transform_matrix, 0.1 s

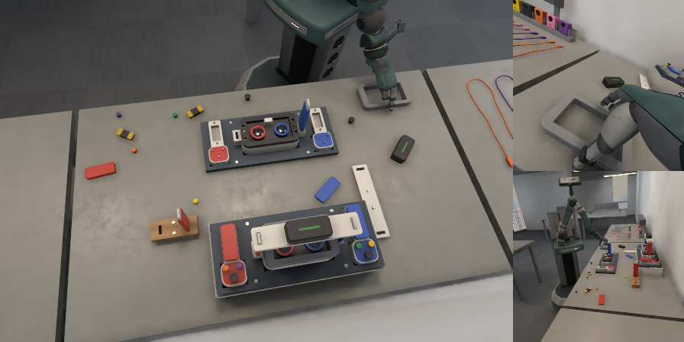R 82 459 24, -28 17 -94, 50 87 1, 73, tips 15 -13 123, 15 106 123, 6 44 74. Base. Camera 806 658 826, -27 -28 -92, -77 64 3
matrix: -0.817 0.502 -0.283 0.082 0.471 0.865 0.173 0.459 0.332 0.008 -0.943 0.024; gripper: 0.073; thumb: 0.015 -0.013 0.123; index: 0.015 0.106 0.123; middle: 0.006 0.044 0.074
base: 0.000 0.000 0.000

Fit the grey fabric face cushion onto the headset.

matrix: -0.817 0.501 -0.284 0.083 0.471 0.865 0.172 0.459 0.332 0.007 -0.943 0.021; thumb: 0.015 -0.013 0.122; index: 0.015 0.107 0.123
